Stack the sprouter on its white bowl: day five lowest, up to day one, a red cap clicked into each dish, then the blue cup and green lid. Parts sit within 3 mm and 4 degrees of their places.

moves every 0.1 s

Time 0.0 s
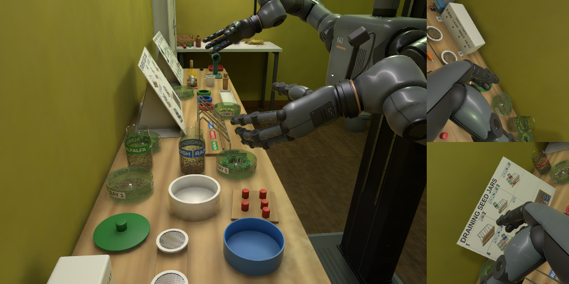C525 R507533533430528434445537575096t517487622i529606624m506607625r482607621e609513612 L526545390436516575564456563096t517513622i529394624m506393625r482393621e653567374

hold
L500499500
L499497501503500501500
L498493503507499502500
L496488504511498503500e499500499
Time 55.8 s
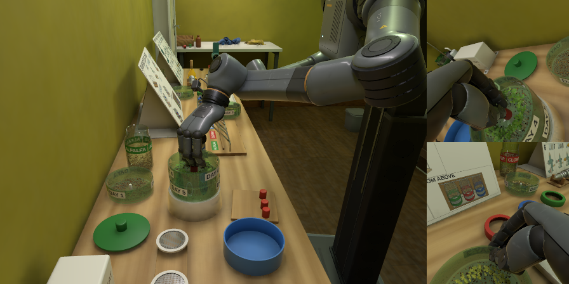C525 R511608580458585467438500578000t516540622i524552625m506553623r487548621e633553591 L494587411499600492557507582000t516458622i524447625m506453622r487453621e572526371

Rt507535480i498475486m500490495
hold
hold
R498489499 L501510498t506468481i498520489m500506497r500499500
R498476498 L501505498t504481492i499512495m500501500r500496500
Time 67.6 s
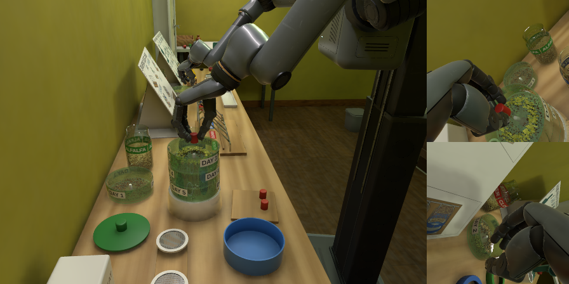C525 R476593614518589543423485562023t517527623i525566625m506567624r486567621e558500601 L495569410494600495599505487011t517468624i525440625m506442625r487446621e577459381

R499511535505502498500e497510497 Lt501498499i500502499
R499508524504502499500 Lt501497499
R499503512 Lt501496499i500503499
Lt500495499
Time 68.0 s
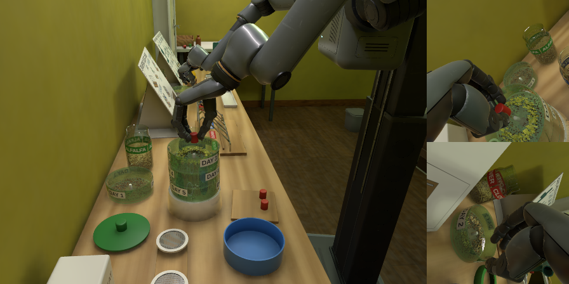C525 R475597625521586547424484563023t517527623i525566625m506567624r486567621e557504600 L495569410494600495599505487011t517469623i525439625m506442625r487446621e577459381

Lt500493499i500505499m500501499
hold
hold
Lt501495499i500504499
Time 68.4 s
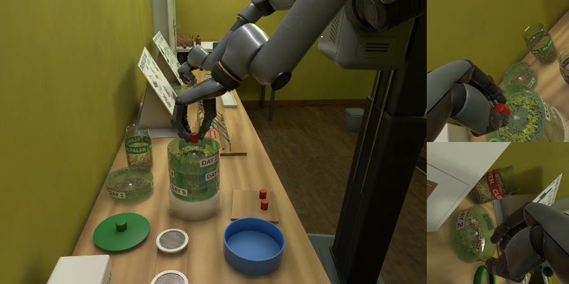C525 R475596625520586547424483563023t517527623i525566625m506567624r486567621e557504600 L495569410494600495599505487011t516468624i525440625m506441624r487446621e577459381

Lt501497499
R499500500
Lt501497499i500503499m500501500
Lt501497499
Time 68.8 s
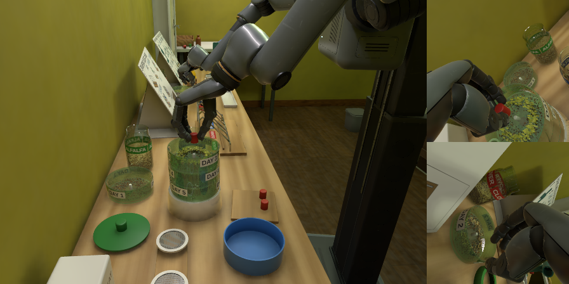C525 R475597625520586547424483563023t517527623i525566625m506567624r486567621e557504600 L495569410494600495599505487011t516468624i525440625m506442624r487446621e577459381

hold
Lt501496499
R499505499 L500504500
R497514498 L500511500
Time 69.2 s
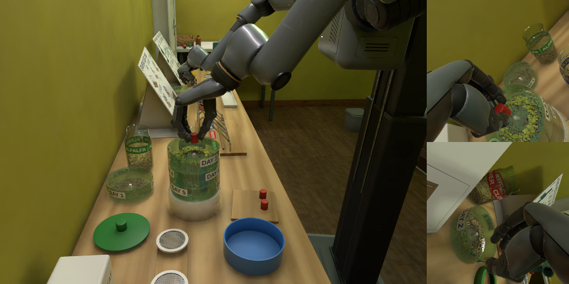C525 R475597625520586547424483563023t517527623i525566625m506567624r486567621e556505599 L495570410494600495599505487011t517468623i525440625m506442625r487446621e577459381

R496522498 L500515501
R497524498 L500513500
R499522499 L500510500
R500518500 L500509500
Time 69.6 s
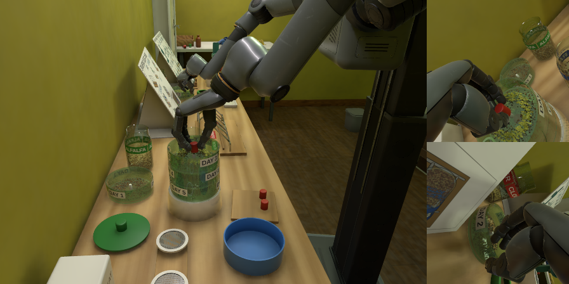C525 R473607624521586547424484563023t517527623i525566625m506567624r486567621e554512596 L495576410494600495599505487011t517468623i525440625m506442625r487446621e575464379

R500512500t500505500i499495500m500496500r500495500 L501508500
L501508500
Ri499494500m500496500 L500507500t500498500i500502500
Rt500504500i499494500m500495500r500495500 Lt500501500i500500501
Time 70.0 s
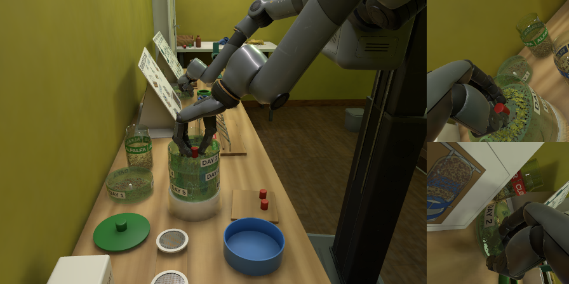C525 R473610624520586547424483563015t517531623i525562625m506563624r486563621e553515594 L495579410494600495599505487011t517468623i525440625m506442625r487446621e573467378

Rt500503500i499494500r500495500 Li500499500m500499500r500499500
Rt500503500i499494499m500495500 Lt500502500i500498500m500498500r500498500
Rt500503500i499493499m500495500r500495500 Lt500502500i500497499m500497500r500497500
Rt500504500m500495500r500495500 Lt500503500m500496500r500496500
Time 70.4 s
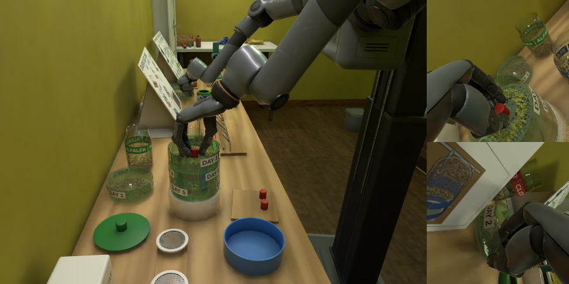C525 R473610624520586547424483563005t517535623i524555624m506558624r486557621e553515594 L495579410494600495599505487015t516470624i525438625m506440625r487444621e573467377

R500500500t500504500m500495500r500495500 Lt500501500i500497500m500495500r499494500
Rt500499500i500501500m500495500r500499500 Lr499492500
Rt502514495i499492497m500497498r500497499 Li500499500m500498500
Rt504529487i499484493m500494496r500495498 L500499500
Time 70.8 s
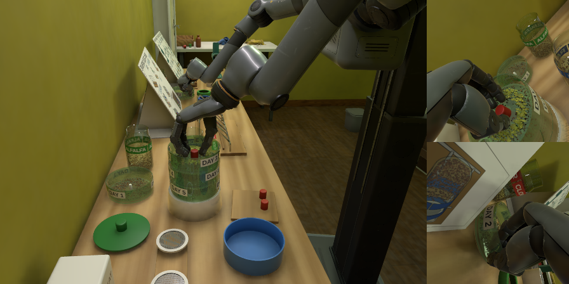C525 R473610624520586547424483563000t517536623i524553624m506552624r487555621e553515594 L495579410494600495599505487020t516472624i525435625m506435625r486437621e574467377

Rt506539478i498477488m500492494r501493497 L500495500
Rt506537479i498479488 L501490501
Rt506537480i498477488m500492496 L501489501t500494500i500505500m500505500r500505500
L501493500
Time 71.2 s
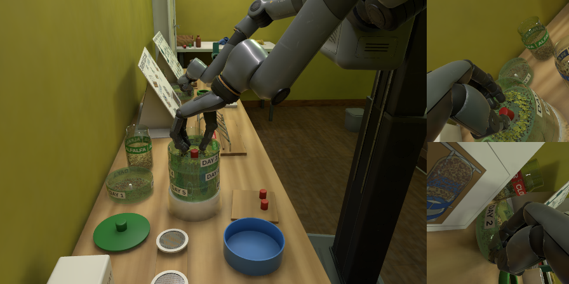C525 R473610624520586547424483563000t517539622i524552624m506551623r487554621e553515594 L495576410494600496599505487018t516471624i525436625m506436625r486436621e575464378

L501497500i499505500m500505500r500505500
Lt500495500i499506500m500505500r500505500
Lt500496500i499505500m500505500r500505500
Lt500495500i499506500m500505500r500505500
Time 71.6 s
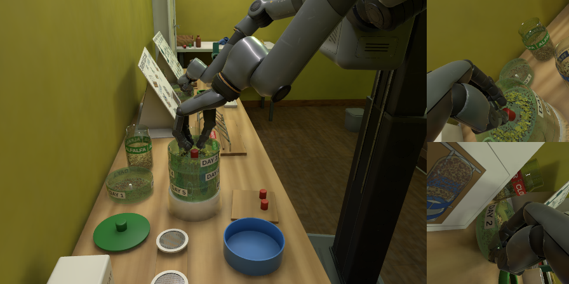C525 R473610624520586547424483563000t517539623i524552624m506551623r487554621e553515594 L495575410494600495599505487005t516464624i524443625m506443625r487443621e575464378

L500500500t500495500i499506500m500506500r500505500
L500501500t500495500r500504500
L500504500t501495498i500504498m500502499
L500507499t502483493i499511495m500505497
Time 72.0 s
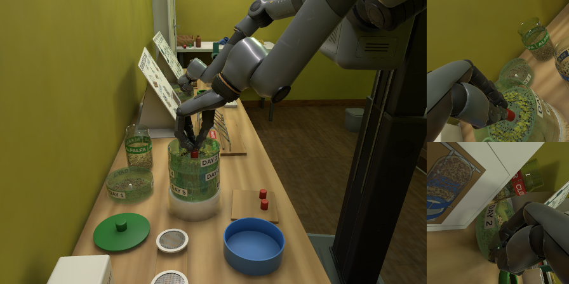C525 R473610624520586547424483563000t517539623i524552624m506551623r487554621e553515594 L495576410494600495599505487000t516460624i524448625m506448625r487448621e575464378

L500509499t503481492i499511495m500506497
L500509499t502485495i499510497m500505499r500504500
L501512498t502491498i499507498m500502500
L500514497t502494499i500505499m500501500
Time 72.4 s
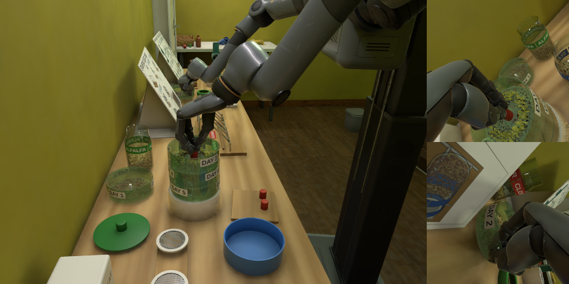C525 R474610625520586547424483563000t517539623i524552624m506551623r487554621e553515594 L495577411493600495599506487000t515459623i524449625m506450624r487451621e574466377

L501515497
L501515497t502493498
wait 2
Lt502491497i500506498
hold
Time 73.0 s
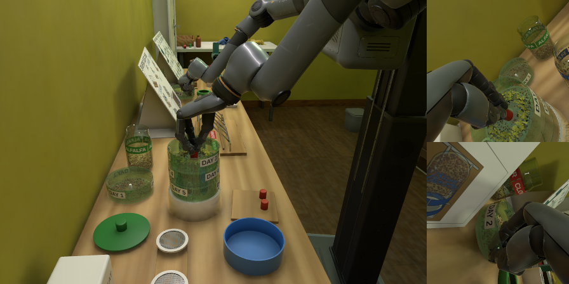C525 R474610625520586547424483563000t517539623i524552624m506551623r487554621e553515594 L495577411493600495599507487000t515459624i524449625m506451623r487452621e574467378

R495501498 Lt503489496i499507497m500502500
R494501498 Lt503488496
Ri498476487m500493497r501493497 Lt503487496i499508497
Lt503485495
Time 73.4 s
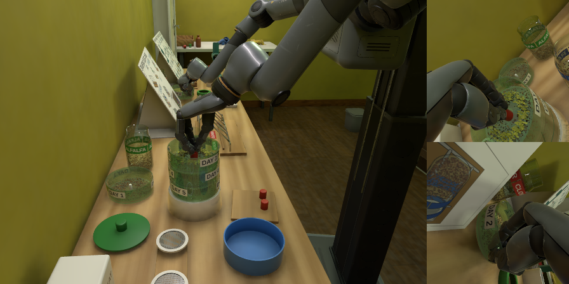C525 R474610625520586547424483563000t517539623i524552624m506551623r487554621e553515594 L495577411493600495599506487000t515459623i524449625m506451623r487452621e574467378

hold
Lt503483494i499509496m500503499
R497495498 L501512497t503486495i499507497m500501500r500499500
R497485498e501484505 L501507498t502495498i500497500m500496501r499494500
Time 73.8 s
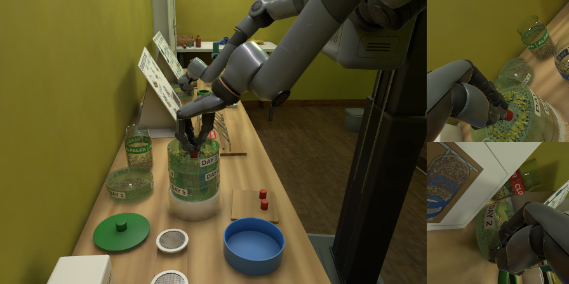C525 R474609625520586547424483563000t517539623i524552624m506551624r487554621e553514594 L495577411493600495599506487000t515459623i524450625m506451623r487452621e574466378

R497472497500498500500 L501502498t502501499i500496499m500494501r499492500
R499460495500495500500 L501497498t502510500i501488500m500490500r499488500
R501451493500491500500 L501489499t501506501i500495500m500493502r499494500
R502447493500489500500 L502480500t500510501i501492500m500491501r499492500
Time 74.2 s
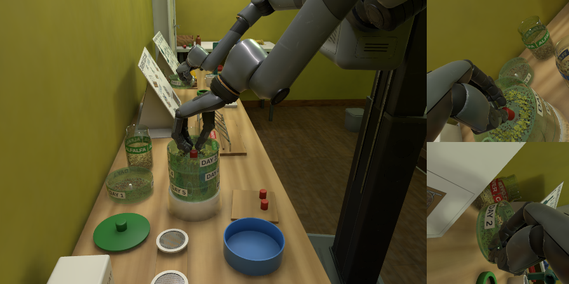C525 R473593623516586548420483557000t517539623i524552624m506551624r487554621e558502601 L495575410494600495599505487007t517465623i525441625m506442624r486441621e576464378

R503448492500489499500e521465515 L508473499t500511500i501490500m500489501r499490500e513477510
R503451490500489499500e520468512 L516470496t500510500i501490500m500490500r499490500e522470513
R503455485500489500500e522475511 L523472492m500493500
R505457476500488500500e522477509 L535480488499499499500
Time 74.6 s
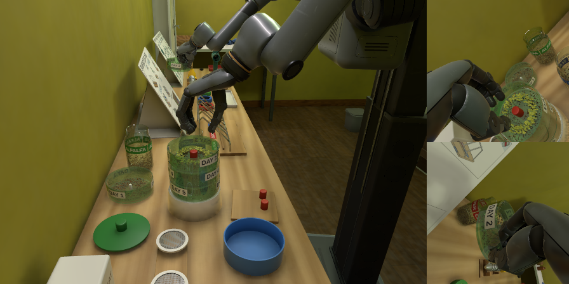C525 R474572618508586550411483542000t517539623i524552624m506551624r487554621e568488607 L501563409494600496599506487027t517475624i525431625m506431625r485431621e585453382

R507461467500486500500 L544493486
R508470457500486500500 L545512487500499500500
R509482451500487500500 L540528489
R508492447501487499500 L535538490500499499500
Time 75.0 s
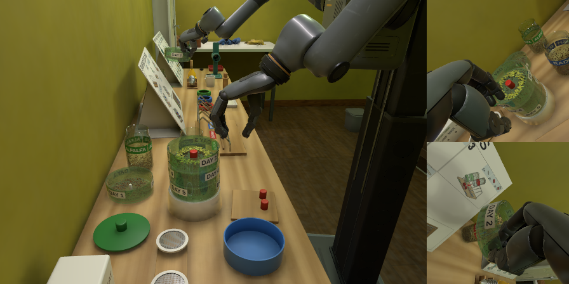C525 R477558600497586551404483523000t517539623i524552624m506551624r487554621e575482610 L519566403493600495599507489029t517476624i526431625m506430625r485430621e601455379

R507498447500488499500e495497497 L529543492
R508500448500489500500t505536480r501492496e491497495 L525545493
R509501448500489500500e488500494 L522546494500499499500
R509500447500489500500e486501493 L520544494
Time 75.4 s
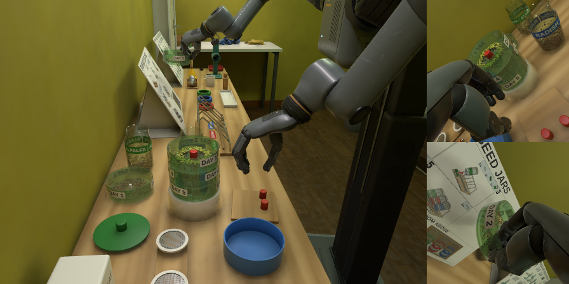C525 R480557577488586550402483505000t517539623i524552624m506551623r487554621e572481608 L530585400494600495599506490029t517476624i526431625m506430625r485430621e599466371

R509500446500489500500e484502492 L518540495
R509500446500488500500e481503488 L514532496
R509501447500489500500e480502488 L509521497
R508500447500489500500e477501484 L504510499
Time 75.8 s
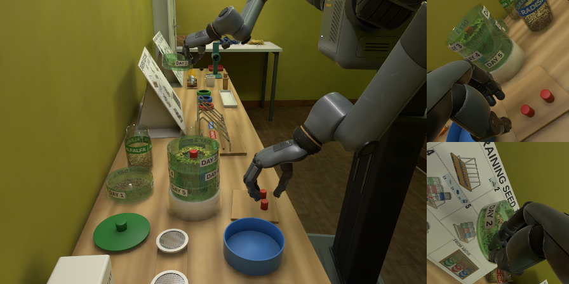C525 R484557553479586548402483488000t517539623i524552624m506551623r487554621e564482603 L536599399494600495599506490029t517476624i526431625m506430625r485430621e594476367

R508500448500489500500e477502483
R509500447499488500500e478503482
R509500446499488500500e477503479
R509500447500488500500e476503475 L500500500
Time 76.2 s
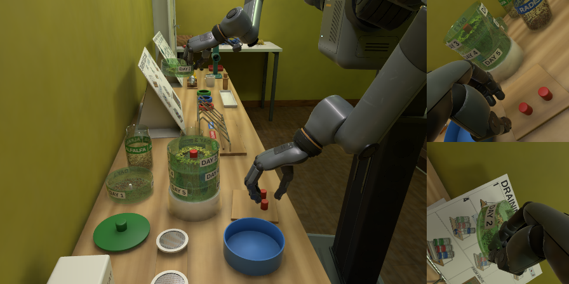C525 R487558529472586543406483471000t517539623i524552624m506551623r487554621e553483595 L537600399494600495599505490029t517476624i526431625m506430625r485430621e594477366

R509500447500489500500e476503473
R508500448500489500500e478504473
R508500447500488500500e479504471
R509499447499488500500e481503469
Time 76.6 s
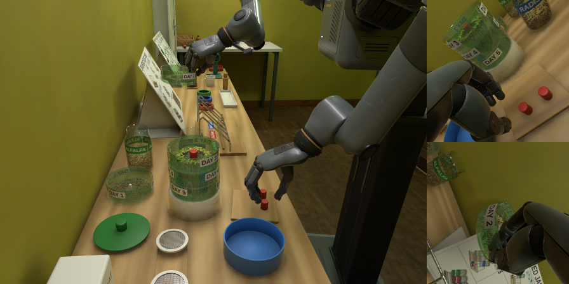C525 R491558506465586538412484455000t517539623i524552624m506551623r487554621e543485582 L537600399494600495599505490029t517476624i526431625m506430625r485430621e594477366

R509499447499489500500e482503468
R509500447500489500500e483506466
R509500447500488500500i498475486m500495497r500493497e486504466
R509500448499488500500e489503465
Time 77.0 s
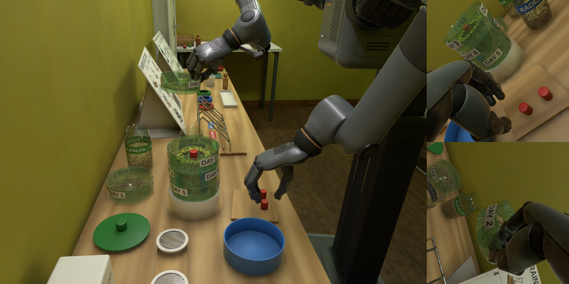C525 R494558482459586531421484441000t517539623i524552624m506551623r487554621e536486567 L537600399494600495599505490029t517476624i526431625m506430625r485430621e593477366

R509499447499488501500e490504466
R509499447499488501500e492506465
R508500448500489500500e494506465
R508500447500488500500e497503462
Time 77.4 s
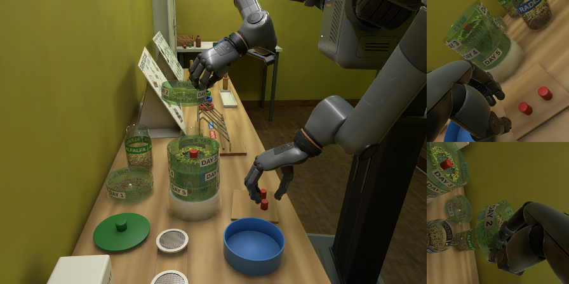C525 R498558459454586524432484428000t517539623i524551624m506551623r487554621e532489551 L537600399494600495599505490029t517476624i526431625m506430625r485430621e593477366

R508499447499488500500e499503463
R509500448499489500500e500506466
R508501449499488500500e503507463
R507507453499488500500e504509468
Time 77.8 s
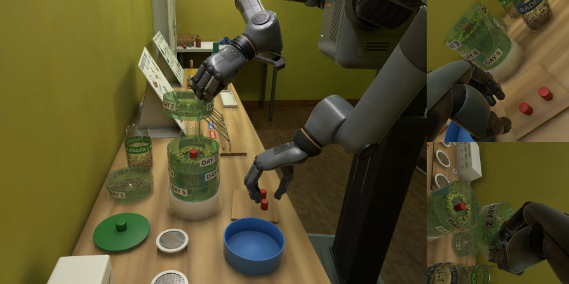C525 R501558435451586515446484418000t517539623i524551624m506551623r487554621e532490535 L537600398494600495599505490029t517476624i526431625m506430625r485430621e594477366

R506511460499490500500e505511471
R504513471499492501500
R503513484499495501500
R501507494
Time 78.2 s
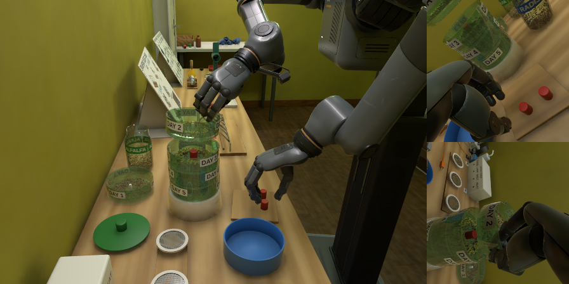C525 R504563421449586509456484412000t517539623i524551624m506551623r487554621e534495525 L537600398494600495599505490029t517476624i526431625m506430625r485430621e594477367

R499501500499499500500
R500500501
hold
hold
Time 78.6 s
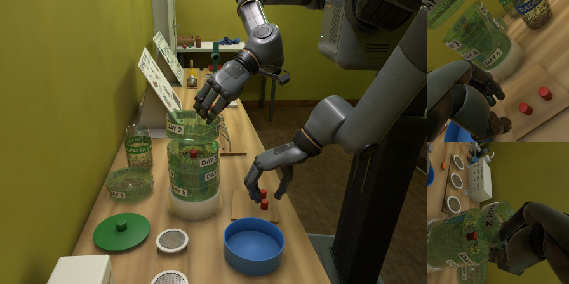C525 R503564421449586508457483411000t517539623i524552624m506551623r487554621e534495525 L537600399494600495599505490029t517476624i526431625m506430625r485430621e594477367

hold
R501499501
R503499502
R503499501
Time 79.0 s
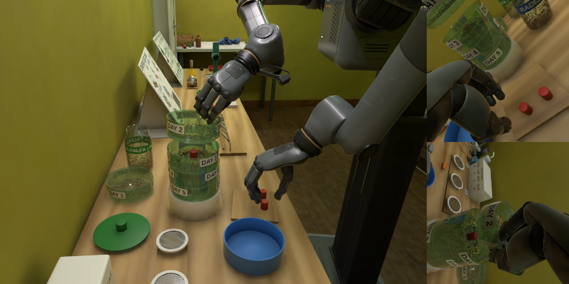C525 R504564421449586508457483411000t517539623i524551624m506551623r487554621e534495525 L537600399494600495599505490029t517476624i526431625m506430625r485430621e594477367

hold
hold
R499505498501500500500 L501505507
R498511496502500499500 L501511514
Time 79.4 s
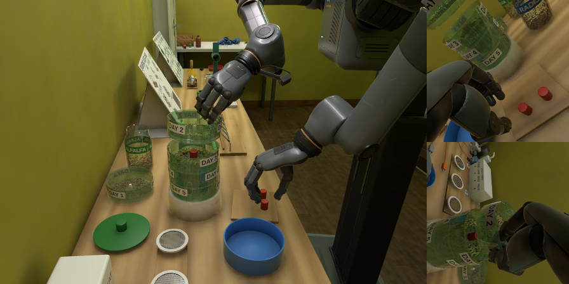C525 R504565421449586509457484411000t517539623i524552624m506551623r487554621e534496524 L537601400494600495599505490029t517476624i526431625m506430625r485430621e593478366

R498512497 L501515515
R499509500 L500517512
R501507501 L500516507
R501505502 L500513503t500496500i500503500m500503500r500503500
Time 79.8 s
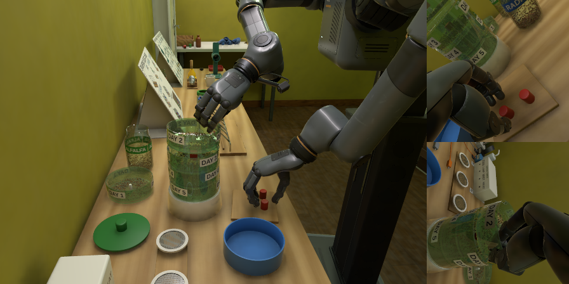C525 R504569420450586510457485411000t517539623i524552624m506551623r487554621e535498523 L537608405494600495599505490029t517476624i526431625m506430625r485430621e590487364

R501503501501500500500 L501508501t500494500i500505500m500505500r500505500
R500502499502500498500 Li499505500m500505500
R499501498503500497500 L500500499t500495500i499505500m500505500r500505500
R499500499503500497500t506535480m500496498 Lt500496500i499506500m500505500r500505500
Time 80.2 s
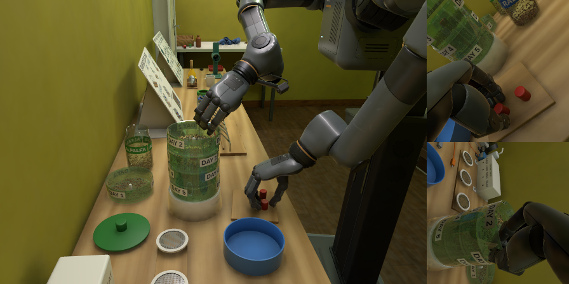C525 R504570420452587513456489411000t517539623i524551624m506551623r487554621e535498522 L537610405494600495599505490018t517470624i525436625m506436625r486435621e589489364

R500500499502500498500 Lt500500499i500501500m500501500r500505500
R500500500 Lt501491498i500506499m500503499
Lt502484495i499509497m500504498r500505500
Lt501489497i499507498m500503499
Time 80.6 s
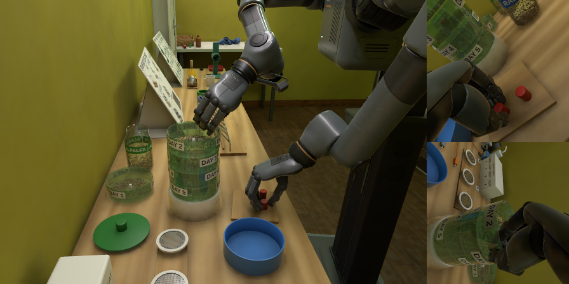C525 R504570420454588514456492411000t517539623i524552624m506551623r487554621e535498521 L537610405494600495599505490011t517466623i525439625m506439624r486441621e589489364

Lt501490497i499507497m500503499
Lt501490497i499508497m500504499
Lt502488496
Lt502489497
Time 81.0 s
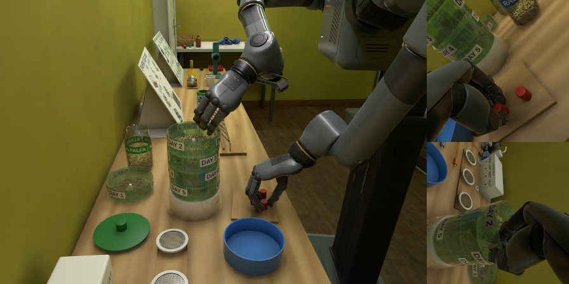C525 R504570420454588514456491411000t517539623i524552624m506551623r487554621e535498521 L537610405494600495599505490010t516465623i525440624m506439625r487444621e589489364

Rt504527487i498480490m500497499r500494497 Lt502490497i499506498m500504498
Rt501510497i499493498m500499500r500498499 Lt502491497
Rt500499500i500501500m500501500r500501500
R500499501t500499500i500501500m500501500r500501500 Lt502492498
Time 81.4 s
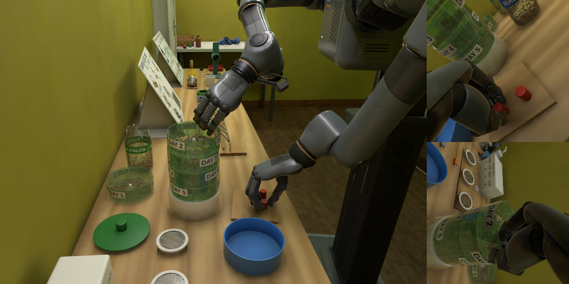C525 R504570420454588514456491411000t517538623i524552625m506551624r487554621e535498521 L537610405494600495599505490010t516465623i525440624m506439624r487444621e589489364

R500498501t500499499i500502499m500502499r500502500 Lm500503499
R500497501t500499500i500502500m500503500r500502500
R500495501t500495500i501508500m500507500r499506500
R501486501t500493500i501509500m500508501r499507500e500487501
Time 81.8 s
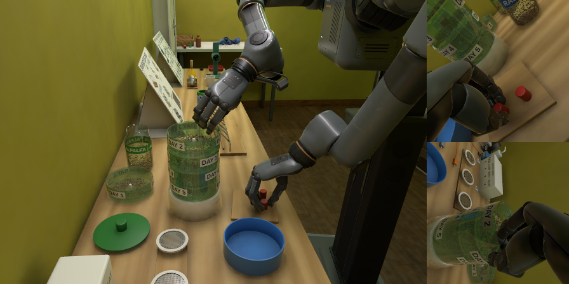C525 R504569420454588514456491411004t517535623i524556625m506555623r486557621e535497521 L537610405494600495599505490010t517466623i525440624m506439624r487444621e589489364

R501477502t500497500i500505500m500505501r500503500e500483501 L500498500
R499472509500502500500t500494500i501507500m500508501r499506500 L500489500i500505499
R498473519499504500500 L499478499500499500500
R496483535498506499500 L495468496500498500500
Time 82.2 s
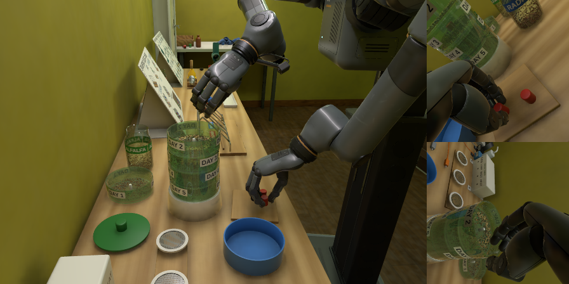C525 R503558424454588515453491412020t517528623i525565625m506564625r486565621e534490526 L537605404494600495599505491010t517466623i525440625m506439624r487444621e591484365

R494494548498507499500t500499501r500502500e493492541 L489460491500496500500t501492498
R493499553497509499500m500501500e495494544 L484457487500494500500t501493498i500505498
R493500553497509499500e498497544 L481456485500493500500
R494501552498509499500e501499544 L481457483500493500500t501494498i500504499
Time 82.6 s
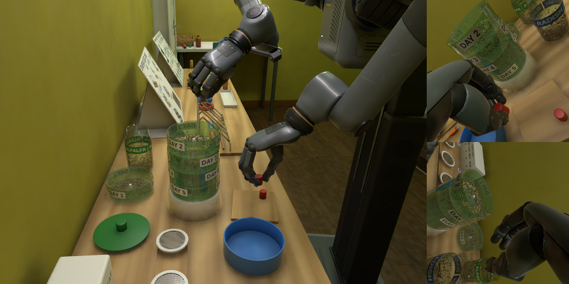C525 R501556446457589516443487419023t517527624i525566625m506566625r486566621e532487545 L530587399495600495600505499010t517466623i525440624m506439624r487444621e598468370

R494502552498509499500e504500545 L480456483500493500500
R494502553498509499500e507500545 L477456487500493501500t501493498
R494503553498509499500e510499544 L474458491500493501500
R493504553497509498500e514499544 L469460496500493500500
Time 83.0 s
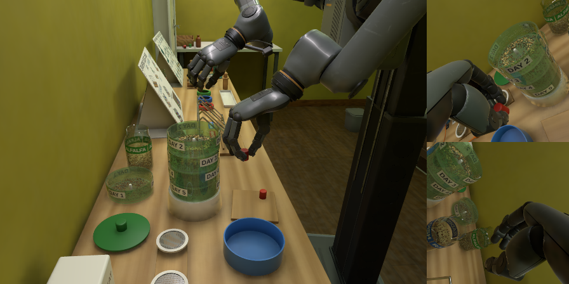C525 R498557469461590518433485427023t517527624i525566625m506567625r486567621e535487565 L520568393495600494599506510010t517466623i525440625m506439624r487444621e603455379

R493505553497509498500e516500542 L465463503500493500500e481472526
R493505552498509499500e519501540 L462472514500492501500e470476524
R493505552498509499500e521501538 L461482524500491501500e467489515
R494506550498509499500e523501536 L465496531500492501500e469507498
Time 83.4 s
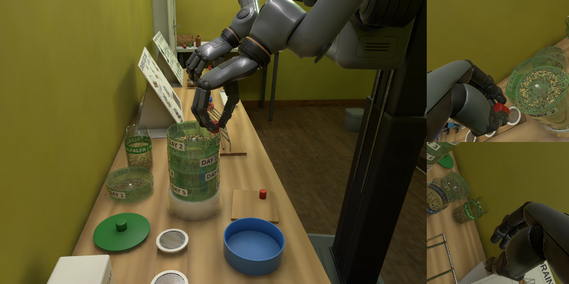C525 R495559492465592519423483438023t517527624i525566625m506567625r486567621e543488584 L505556398496600494597505522010t517466623i525440625m506439624r487444621e591446389

R494505545498508499500e523501531 L472507533500493501500t501492498i500505498e472525480
R496505535498506499500e519501524 L480510527500495501500t501491497i500506498e478533474
R497504524499504499500 L487507517500496501500t501490497e486530478
R499502512500502500500 L494503508e494518486
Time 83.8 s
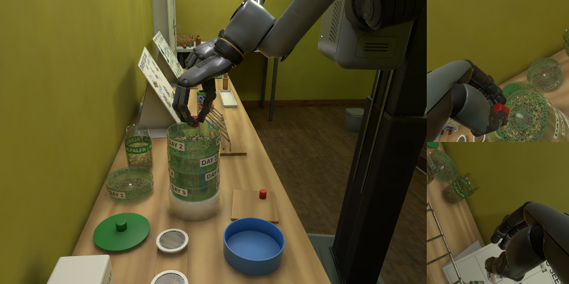C525 R493562509468593519418483446023t517527624i525566625m506567625r486567621e552488595 L495560409497600493595505530010t517465623i525440624m506439624r487444621e581457381

L499500502500499501500t502489497i500506498m500504498
Lt502492497i500505498
R500500500 L500500501t502494499i500504499m500503499
R500500501 L499500501t501493498
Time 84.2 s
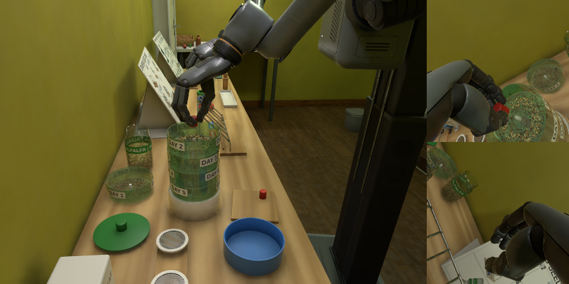C525 R494562509468593519418482446023t517527624i525566625m506567625r486567621e553488595 L495560410497600493595505531010t517465623i525440624m506439624r487444621e581458380

Lt501492498i500505499m500503499
hold
hold
Lt501493498i500504498
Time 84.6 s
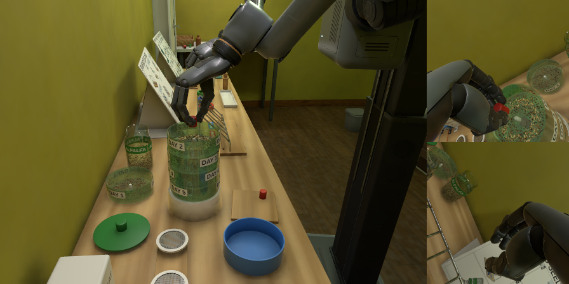C525 R493562510468593519418483446023t517527624i525566625m506567625r486567621e553488596 L495560410497600493595505530010t517466623i525440625m506439624r487444621e581458380

L501504501t501494498
L501512502m500503499
L501516502t501493498i500504499
L501514502t501491498i500505499
